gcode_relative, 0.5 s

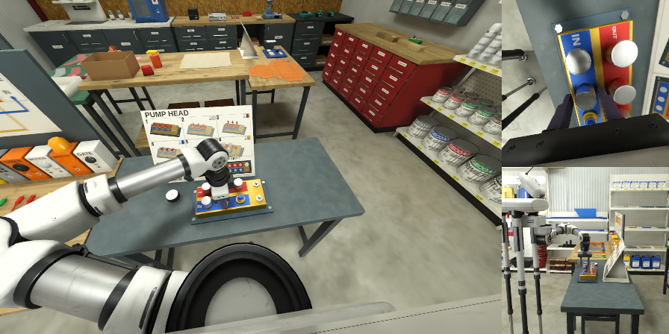R 555 51 81, 0 0 -100, 99 10 0, 44. Base. Head -7 50. Camera 247 -9 606, 64 -8 -76, -12 -99 0

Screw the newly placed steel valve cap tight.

G91 G1 X0.0 Y0.0 Z0.0 A-0.4 B0.1 C64.2 S44.4
